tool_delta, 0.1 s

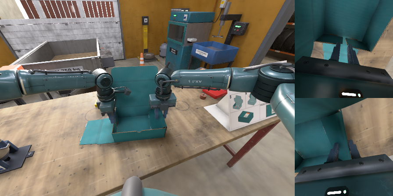R 65 415 394, 0 100 0, 99 0 13, 30. L -161 410 371, 2 100 -2, 12 -2 -99, 21. Base. Head -6 38. Camera 488, 0 61 79, 100 0 0

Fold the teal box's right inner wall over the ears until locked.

R502504519488499500499 L497500517498498500505 B500500500 E500500
